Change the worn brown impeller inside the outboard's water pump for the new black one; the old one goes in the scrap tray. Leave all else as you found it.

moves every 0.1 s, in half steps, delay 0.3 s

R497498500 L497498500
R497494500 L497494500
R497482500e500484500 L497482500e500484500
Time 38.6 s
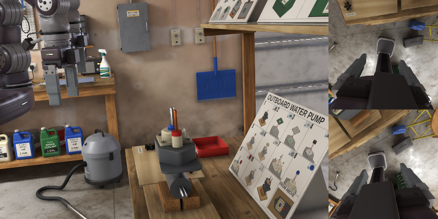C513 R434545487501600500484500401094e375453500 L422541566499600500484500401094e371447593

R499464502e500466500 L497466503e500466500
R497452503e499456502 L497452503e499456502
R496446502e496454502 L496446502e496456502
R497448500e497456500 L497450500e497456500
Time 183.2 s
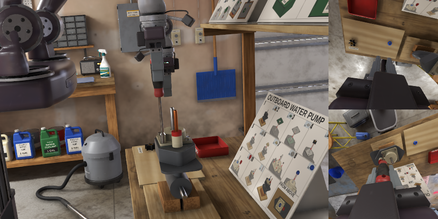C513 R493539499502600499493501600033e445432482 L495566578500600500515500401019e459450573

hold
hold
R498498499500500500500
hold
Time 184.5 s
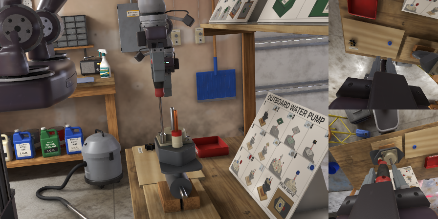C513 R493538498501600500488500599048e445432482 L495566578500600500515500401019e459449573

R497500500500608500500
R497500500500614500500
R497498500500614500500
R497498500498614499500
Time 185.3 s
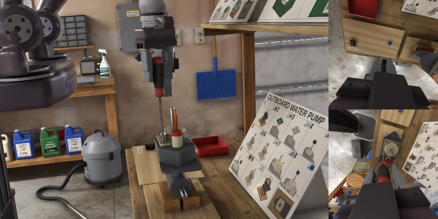C513 R493539499500600499590500545048e446433483 L495566578500600500515500401019e459449573

R497500500500614500500
R497498500500614500500
R497498500498614499500
R498498499498614499500
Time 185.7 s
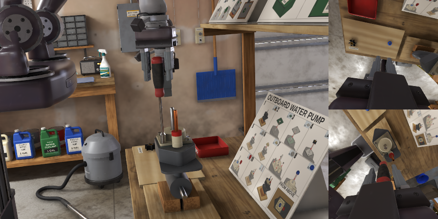C513 R493539499500600500593500464048e446433483 L495566578500600500515500401019e459449573

R497498500500614500500
R497498500500614500500
R498500499500614500500
R498500499500614500500
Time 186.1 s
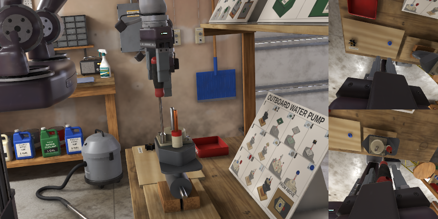C513 R493539499500600500536500407048e446433483 L495566578500600500515500401019e459449573

R497498500498614499500
R497498500498614499500
R497498500498614499500
R497498497501614498500
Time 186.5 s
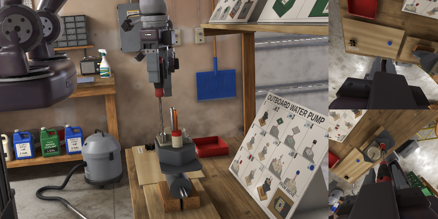C513 R493539499499600501455500411048e446433482 L496566578500600500515500401019e459449573

R498498499501614498500
R498498499498614499500
R497498500498614499500
R497500500498614499500
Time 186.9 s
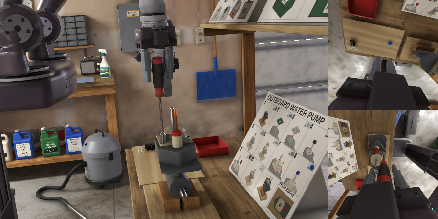C513 R493539499500600501404500473048e446433482 L495566578500600500515500401019e459449573

R497500500500614500500
R498498499498612499460
R497498497498574499460
R496498499500532500460
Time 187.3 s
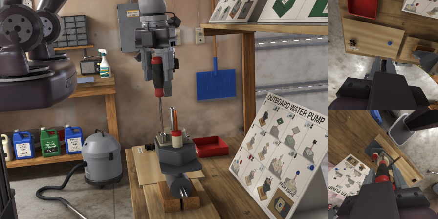C513 R493539499500600500416500554048e446432482 L495566578500600500515500401019e459449573

hold
R497498500500498500500
R497498500500462500500
R497498500500416500500
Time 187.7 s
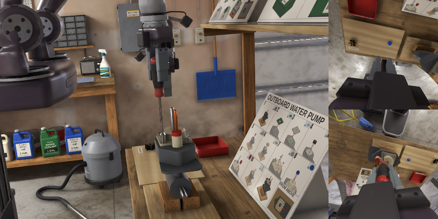C513 R493539499500600500447500585033e446432482 L496566578500600500515500401019e459449573

R497498500502392501500
R498498499502386501500
R498498499502386501500
R497498500502386501500
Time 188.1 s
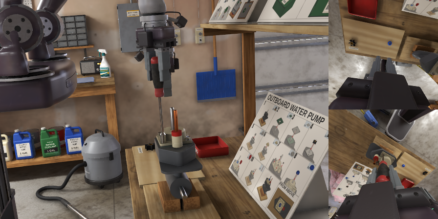C513 R493539499501600500419501558033e446432483 L495566578500600500515500401019e459449573

R497498500502386501500
R497498500502386501500
R497498500502386501500
R496498502502386501500
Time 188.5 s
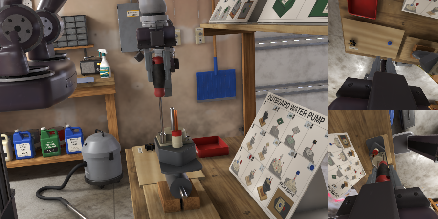C513 R493539499501600500402500479033e446432482 L496566578500600500515500401019e459449573

R496498502502386501500
R496500499502386501500
R496500499503386503500
R497498500500386503500
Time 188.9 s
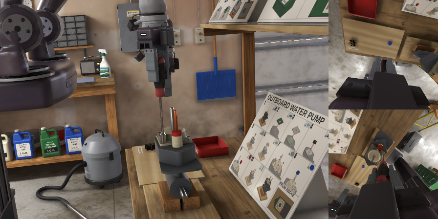C513 R493539499501600500450500413033e446432482 L496566578500600500515500401019e459449573

R496498502500386503500
R494498501500386503500
R494498501500384503500
R496498499500384503500
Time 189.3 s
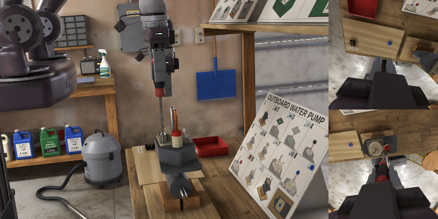C513 R493539499500600500531500405033e446432482 L496566578500600500515500401019e459449573

R496498499500386503500
R496498499500386503500
R496498499500384503500
R496500499500386503500
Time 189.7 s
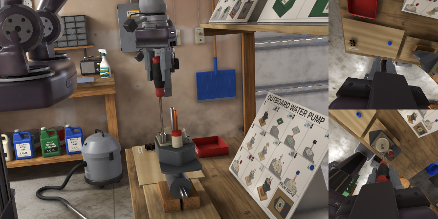C513 R493539499500600500591500460033e446432483 L496566578500600500515500401019e459449573

R496500499500386503500
R496498499499384502500
R496498499499386502500
R497498497500384503500
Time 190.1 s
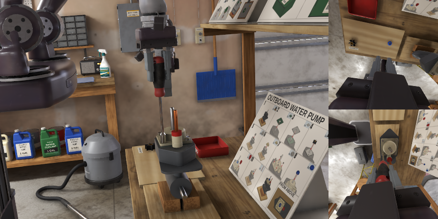C513 R493539499500600500591500541033e446432483 L496566578500600500515500401019e459449573

R497498497502386501500
R497498497500388500500
R497498500500424500500
hold
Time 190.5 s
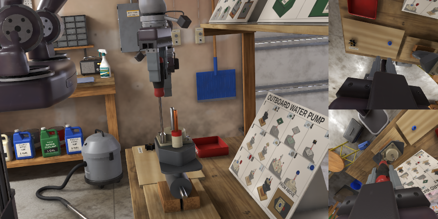C513 R493539499500600500530500595033e446432483 L496566578500600500515500401019e459449573

R497498500500494500500
hold
R498498499500500500515
hold
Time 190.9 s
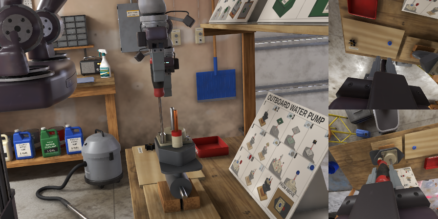C513 R493539499501600500486500599033e446432483 L495566578500600500515500401019e459449573

hold
hold
hold
hold
R497500500500502500500
